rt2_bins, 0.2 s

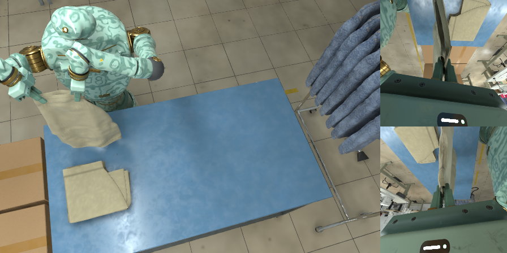R 376 -179 512, 22 41 -89, -98 9 -20, 6. L 391 -59 500, 12 -33 -94, 98 -13 17, 6. Base. Camera 1048 144 1497, -39 16 -91, 28 96 6

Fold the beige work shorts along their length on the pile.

0 126 128 125 128 128 128 241 126 127 125 128 129 128 240 128 128 128
